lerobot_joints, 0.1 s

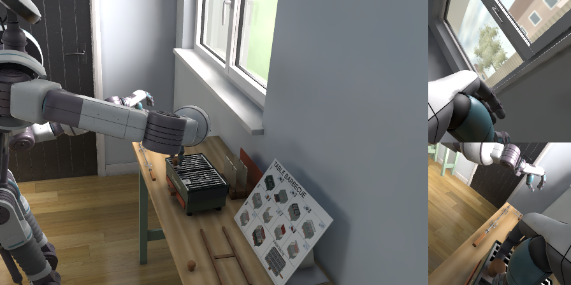R joints 91 37 -103 95 112 -45 -51, 618 -9 159, -1 0 -100, -9 100 1, 10, tips 16 37 153, 27 79 155, 9 56 87. L joints 4 26 9 111 -31 -44 56, 649 550 184, 60 41 -69, -56 -40 -73, 24, tips 22 -36 153, 30 -80 155, 6 -81 155. Torso joints 561. Base. Camera 43 -1601 1053, 38 82 -43, 92 -39 7
{"right_j1.pos": 91.5, "right_j2.pos": 36.8, "right_j3.pos": -103.2, "right_j4.pos": 95.1, "right_j5.pos": 112.0, "right_j6.pos": -45.3, "right_j7.pos": -50.7, "right_grip.pos": 9, "right_thumb_x.pos": 15.7, "right_thumb_y.pos": 36.8, "right_thumb_z.pos": 153.4, "right_index_x.pos": 26.6, "right_index_y.pos": 79.3, "right_index_z.pos": 154.6, "right_middle_x.pos": 8.6, "right_middle_y.pos": 55.8, "right_middle_z.pos": 87.1, "left_j1.pos": 3.7, "left_j2.pos": 26.2, "left_j3.pos": 9.0, "left_j4.pos": 111.5, "left_j5.pos": -31.1, "left_j6.pos": -43.7, "left_j7.pos": 55.9, "left_grip.pos": 21, "left_thumb_x.pos": 21.6, "left_thumb_y.pos": -35.5, "left_thumb_z.pos": 153.3, "left_index_x.pos": 30.0, "left_index_y.pos": -80.3, "left_index_z.pos": 154.5, "left_middle_x.pos": 6.0, "left_middle_y.pos": -80.5, "left_middle_z.pos": 154.5, "t1.pos": 560.6, "forward.pos": 0.0, "left.pos": 0.0, "turn_left.pos": 0.0}

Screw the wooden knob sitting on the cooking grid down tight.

{"right_j1.pos": 91.6, "right_j2.pos": 36.9, "right_j3.pos": -103.3, "right_j4.pos": 95.4, "right_j5.pos": 111.9, "right_j6.pos": -45.2, "right_j7.pos": -50.4, "right_grip.pos": 0, "right_thumb_x.pos": 23.2, "right_thumb_y.pos": 41.9, "right_thumb_z.pos": 152.0, "right_index_x.pos": 24.1, "right_index_y.pos": 76.4, "right_index_z.pos": 153.2, "right_middle_x.pos": 8.6, "right_middle_y.pos": 55.8, "right_middle_z.pos": 87.2, "left_j1.pos": 3.7, "left_j2.pos": 26.2, "left_j3.pos": 9.0, "left_j4.pos": 111.5, "left_j5.pos": -31.1, "left_j6.pos": -43.7, "left_j7.pos": 55.9, "left_grip.pos": 21, "left_thumb_x.pos": 21.6, "left_thumb_y.pos": -35.6, "left_thumb_z.pos": 153.3, "left_index_x.pos": 30.1, "left_index_y.pos": -80.9, "left_index_z.pos": 154.3, "left_middle_x.pos": 5.9, "left_middle_y.pos": -80.5, "left_middle_z.pos": 154.6, "t1.pos": 560.6, "forward.pos": 0.1, "left.pos": 0.0, "turn_left.pos": 0.0}
